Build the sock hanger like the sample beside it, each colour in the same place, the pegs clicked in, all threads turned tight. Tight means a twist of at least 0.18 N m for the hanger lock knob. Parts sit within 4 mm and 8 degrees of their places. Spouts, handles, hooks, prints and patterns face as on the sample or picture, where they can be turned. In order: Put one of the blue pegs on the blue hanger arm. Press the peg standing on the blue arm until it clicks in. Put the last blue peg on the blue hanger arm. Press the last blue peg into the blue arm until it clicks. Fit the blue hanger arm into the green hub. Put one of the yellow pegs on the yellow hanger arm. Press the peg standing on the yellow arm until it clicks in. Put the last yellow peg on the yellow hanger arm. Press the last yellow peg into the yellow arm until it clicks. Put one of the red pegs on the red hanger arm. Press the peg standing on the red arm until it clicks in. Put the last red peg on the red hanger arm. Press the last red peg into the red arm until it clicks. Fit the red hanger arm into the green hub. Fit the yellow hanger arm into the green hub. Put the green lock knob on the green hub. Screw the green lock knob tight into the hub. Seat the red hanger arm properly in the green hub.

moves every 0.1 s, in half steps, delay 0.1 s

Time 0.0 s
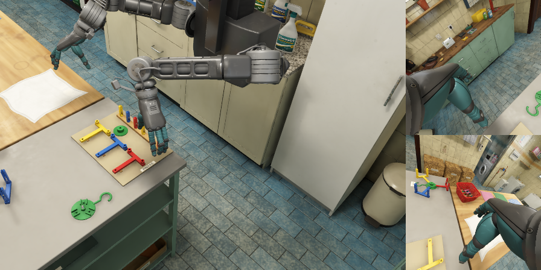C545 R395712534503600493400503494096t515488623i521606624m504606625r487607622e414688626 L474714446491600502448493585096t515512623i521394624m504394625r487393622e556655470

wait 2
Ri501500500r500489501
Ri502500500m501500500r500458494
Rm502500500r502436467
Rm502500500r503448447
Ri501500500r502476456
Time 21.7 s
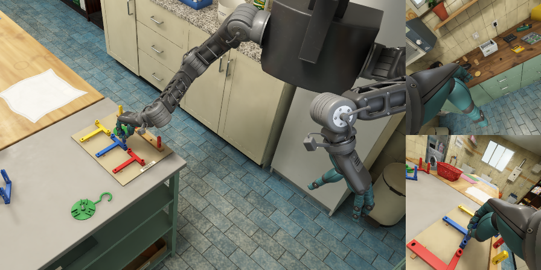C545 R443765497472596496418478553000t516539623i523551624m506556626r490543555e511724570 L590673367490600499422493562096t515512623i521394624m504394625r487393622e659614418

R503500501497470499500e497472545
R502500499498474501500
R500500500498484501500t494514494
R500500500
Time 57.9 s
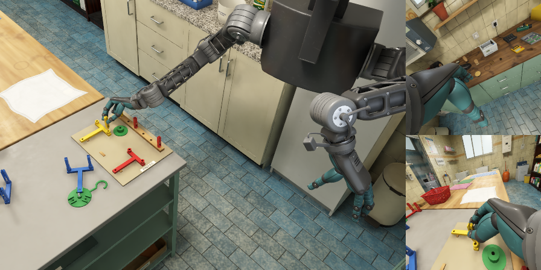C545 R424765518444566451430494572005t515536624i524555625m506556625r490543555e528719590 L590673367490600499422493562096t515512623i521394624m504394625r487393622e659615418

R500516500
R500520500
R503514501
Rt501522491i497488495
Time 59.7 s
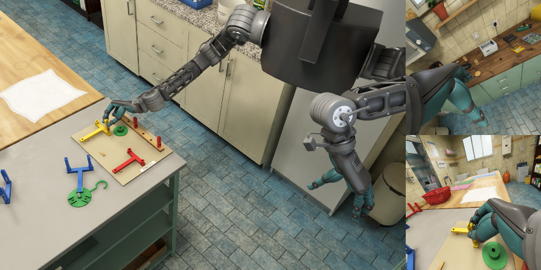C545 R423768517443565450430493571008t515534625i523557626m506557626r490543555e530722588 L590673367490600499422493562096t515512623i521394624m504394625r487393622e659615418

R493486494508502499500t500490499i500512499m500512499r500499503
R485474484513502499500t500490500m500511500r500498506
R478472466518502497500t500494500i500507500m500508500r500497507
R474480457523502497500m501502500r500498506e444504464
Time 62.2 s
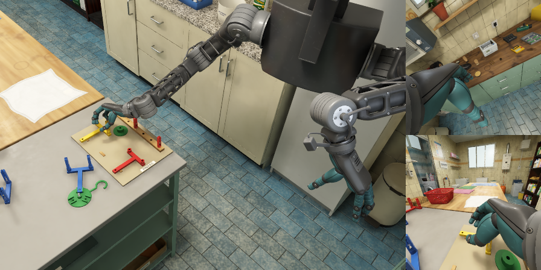C545 R418760508443575466432480570027t515526624i524568625m507568625r490540567e518722581 L590673367490600499422493562096t515512623i521394624m504394625r487393622e659614418

R523486566490498497500e537472560
R528494579488498496500e555470566
R532502589485498495500e566468568
R534506594483498496500e571464564
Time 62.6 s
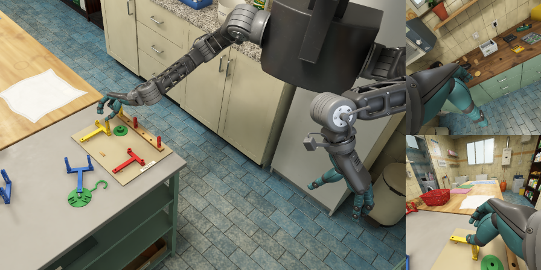C545 R422757520445574461431486571027t515526624i524568625m507568625r490540567e525717591 L590673367490600499422493562096t515512623i521394624m504394625r487393622e659614418

R534508599483500496500e575458558
R534510594485500495500e579468541
R527510571488500496500e575488519
R519508546491500499500e557504503
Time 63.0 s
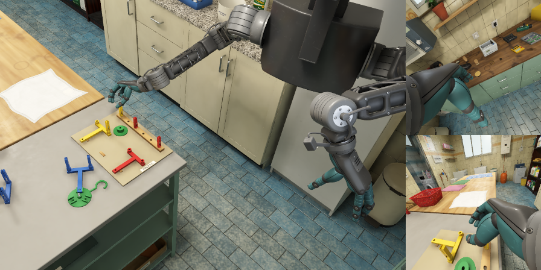C545 R430759542448570451430498571027t515526624i524568625m507568625r490540567e545709603 L590673368490600499422493562096t515512623i521394624m504394625r487393622e659614418

R509502522496500500500e532506498
R503502507
R498500501
hold
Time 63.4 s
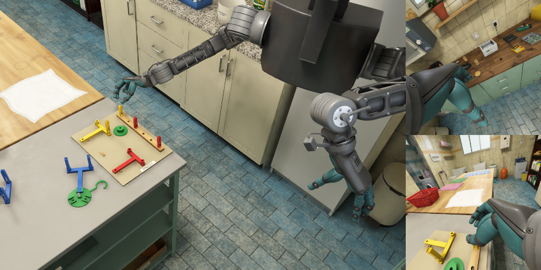C545 R432759546449569449429500571027t515526624i524568625m507568625r490540567e549710603 L590673367490600499422493562096t515512623i521394624m504394625r487393622e659615418

hold
hold
R500516500
R499532498t500504500i500495500m500496500
R501546497
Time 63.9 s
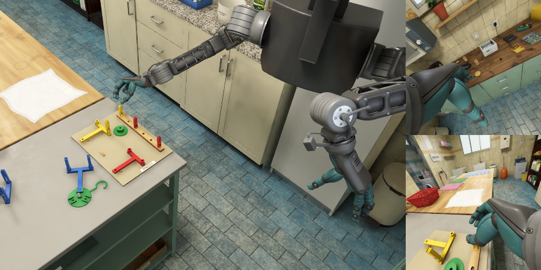C545 R432761546449569449430500571027t515526624i524568625m507568625r490540567e549710602 L590673368490600499422493562096t515512623i521394624m504394625r487393622e659614418

R501550497t500504500m500496500
R502542499t500504500i500495500m500496500e502516484
R500528500i500495500m500496500
Rt500503500i500495500m500496500
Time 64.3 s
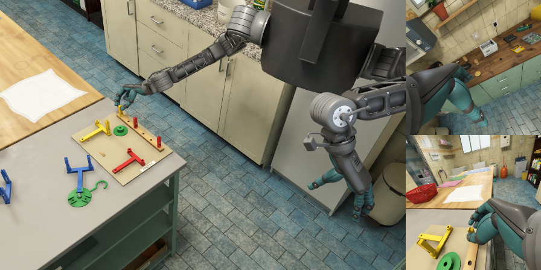C545 R432770545449569449430500571018t515530624i524563625m507563625r490540567e550715598 L590673367490600499422493562096t515512623i521394624m504394625r487393622e659614418

R500504500t500504500i500495500m500496500
Ri500495500m500496500
Rt500504500i500495500m500496500
Rt500499500i499500500m500495500
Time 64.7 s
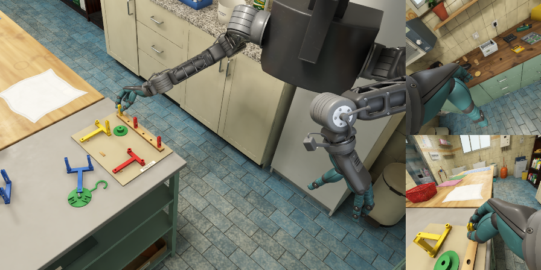C545 R432772546448569449430500571009t515534624i524557626m507558625r490540567e550716598 L590673367490600499422493562096t515512623i521394624m504394625r487393622e659614418

Rm500498500
Rt501510497i498495498m499497498r500500499
R500488500t502520494i498490497m499495497r500500497
R497476499t502525490i498487495m499492495
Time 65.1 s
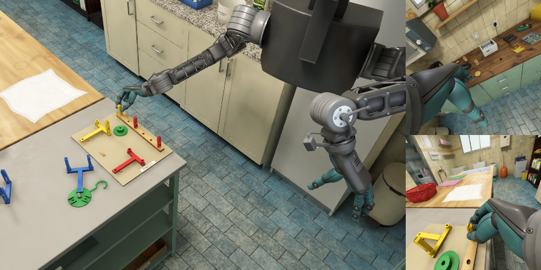C545 R432772546448569449430500571008t515533624i523556626m507556625r490540566e550716598 L590673367490600499422493562096t515512623i521394624m504394625r487393622e659614418

R482470492t502523491m499491495r500500497
R464472480i497487495m499490495r500500497
R438474465e432502493
R422476456500498500500r500500497e413504483
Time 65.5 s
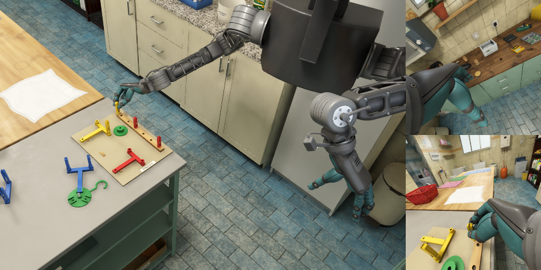C545 R428766544449569449430500571005t514536624i524555626m505556625r490540563e546715598 L590673368490600499422493562096t515512623i521394624m504394625r487393622e659614418

R417478454e414504474
R427486458r500501497e423504471
R451498470
R472508483
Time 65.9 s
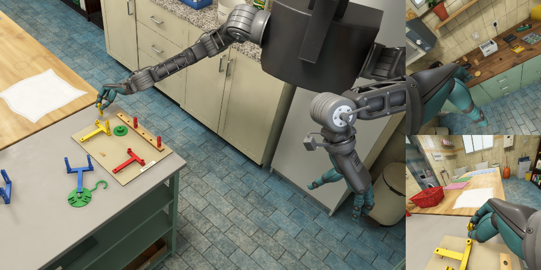C545 R412762534449569448429500570005t514536624i523555626m505556625r490541559e528716594 L590673367490600499422493562096t515512623i521394624m504394625r487393622e659614418

Rr500501498
hold
R500500500
Rr500501499
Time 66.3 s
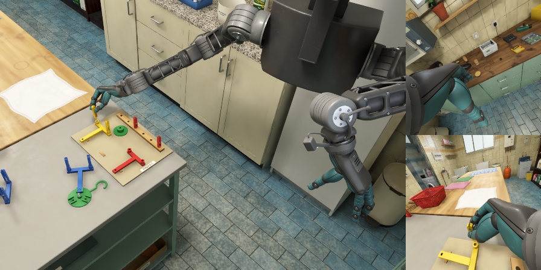C545 R408763532449569448429500570005t514536624i523555626m505556625r490542557e524717591 L590673368490600499422493562096t515512623i521394624m504394625r487393622e659614418

R500502500501500502500
R505506496502506506500
R510510492504510509500
R508510493503508507500
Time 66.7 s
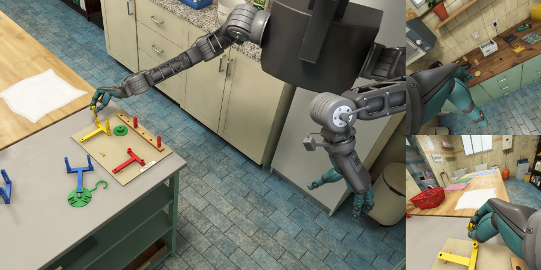C545 R408764532446568451431497572005t514536624i523555626m505556625r490543556e525718590 L590673368490600499422493562096t515512623i521394624m504394625r487393622e659614418

R503512497
R501516502
R502520499
R502514499
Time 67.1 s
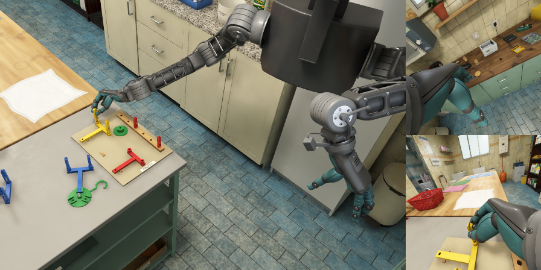C545 R409766531443567453433495574005t514536624i523555626m505556625r490543556e528722586 L590673368490600499422493562096t515512623i521394624m504394625r487393622e659614418

Ri498486494
hold
hold
R503506503498500501500
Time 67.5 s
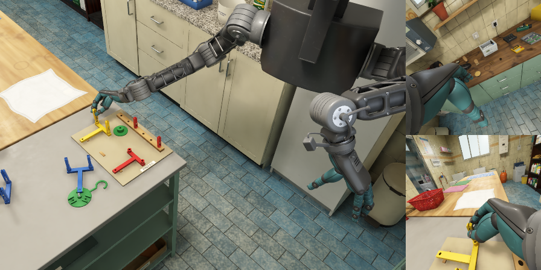C545 R409766531443567452433495574004t515536624i523555626m505556624r490543556e528722586 L590673368490600499422493562096t515512623i521394624m504394625r487393622e659614418

R503498503497500503500
R504492500495500504500
R502486499496500506500
R498488501e502496504
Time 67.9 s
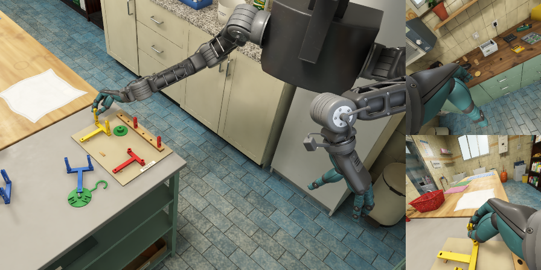C545 R409765531441564451433495574004t514536624i523555626m505556625r490543556e530723586 L590673367490600499422493562096t515512623i521394624m504394625r487393622e659614418

hold
hold
hold
R499498498501502493500
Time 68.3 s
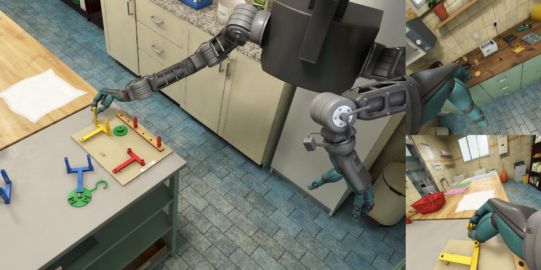C545 R409764532440563451433494574004t514536624i523554626m505556625r490543556e530722586 L590673367490600499422493562096t515512623i521394624m504394625r487393622e659614418

R498496496503504486500
R497500497
R499510498502502495500
R504520498
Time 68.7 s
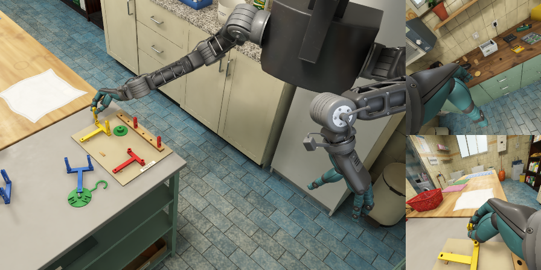C545 R409765531443568453434497575004t514536624i523554626m505556625r490543556e527721587 L590673368490600499422493562096t515512623i521394624m504394625r487393622e659614418

R502520499500500500500
R501514502
hold
hold
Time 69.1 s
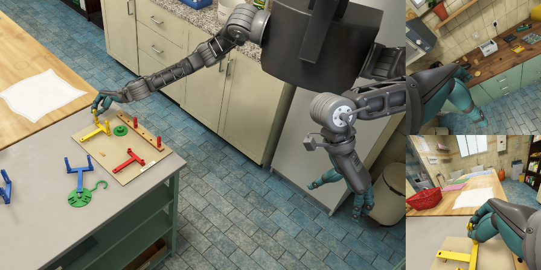C545 R409767531443568453434497575004t515536624i523555626m505556625r490543556e527722585 L590673368490600499422493562096t515512623i521394624m504394625r487393622e659614418

R504510500
hold
R504512500
Rt502521492i497485494m500491496
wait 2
